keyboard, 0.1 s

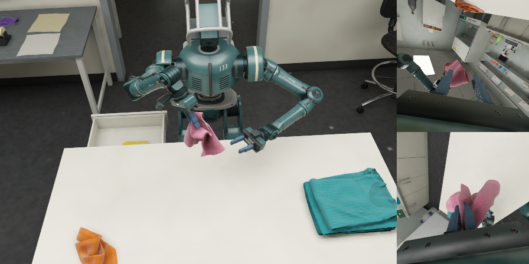R -50 1005 1028, 39 87 -30, -54 48 70, 9. L 118 1245 1134, -78 -21 -59, 58 11 -80, 45. Base. Camera 2281, -3 71 70, 100 4 0

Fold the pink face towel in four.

R> r1 s1 x4 L> r1 s1 k1 e1 l1
